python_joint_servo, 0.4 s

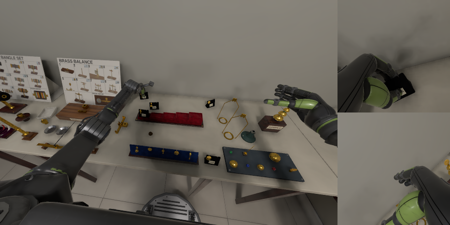R joints -4 46 32 137 51 -57 96, 451 -322 310, 68 70 -20, 72 -70 0, 96, tips 15 -12 123, 21 106 124, 4 106 125, -13 107 122, -28 104 102. L joints 58 19 -39 48 20 -50 41, 741 265 32, 22 -7 -97, -93 -31 -19, 7, tips 15 -35 124, 24 -57 125, 6 -58 125, -10 -40 62, -21 -39 55. Torso joints 443. Base. Camera 102 8 552, 68 8 -73, 11 -99 0
right.servo_j([-0.065, 0.799, 0.552, 2.395, 0.894, -1.001, 1.667])
right.gripper.move(0.096)
right.move_thumb(0.015, -0.012, 0.123)
right.move_index(0.021, 0.106, 0.124)
right.move_middle(0.004, 0.106, 0.125)
right.move_ring(-0.013, 0.107, 0.122)
right.move_little(-0.028, 0.104, 0.102)
left.servo_j([1.011, 0.339, -0.678, 0.843, 0.348, -0.877, 0.713])
left.gripper.move(0.007)
left.move_thumb(0.015, -0.035, 0.124)
left.move_index(0.024, -0.057, 0.125)
left.move_middle(0.006, -0.058, 0.125)
left.move_ring(-0.010, -0.040, 0.062)
left.move_little(-0.021, -0.039, 0.055)
torso.move(0.443)
base.move(0.000, 0.000, 0.000)

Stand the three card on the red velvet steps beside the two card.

left.servo_j([1.020, 0.347, -0.673, 0.870, 0.354, -0.909, 0.709])
left.gripper.move(0.000)
left.move_thumb(0.016, -0.046, 0.120)
left.move_index(0.023, -0.052, 0.124)
left.move_middle(0.006, -0.054, 0.123)
left.move_ring(-0.010, -0.041, 0.057)
left.move_little(-0.021, -0.040, 0.052)
